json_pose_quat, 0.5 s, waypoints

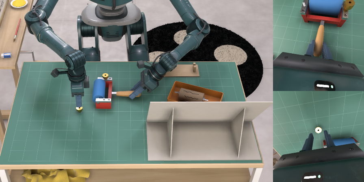R 603 -177 64, 0 -1 -100, -100 1 0, 37. L 540 44 19, 6 -69 -72, -98 11 -18, 25. Base. Camera 1904 -114 1344, -72 9 -69, 11 99 2
{"right": {"position": [0.603, -0.177, 0.064], "rotation": [0.004, 0.704, -0.710, 0.002], "gripper": 0.037}, "left": {"position": [0.540, 0.044, 0.019], "rotation": [0.214, 0.595, -0.712, 0.306], "gripper": 0.025}, "base": [0.000, 0.000, 0.000]}

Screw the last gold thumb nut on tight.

{"right": {"position": [0.604, -0.178, 0.024], "rotation": [0.004, 0.702, -0.712, 0.002]}, "left": {"position": [0.541, 0.044, 0.019], "rotation": [0.214, 0.595, -0.711, 0.307], "gripper": 0.000}}
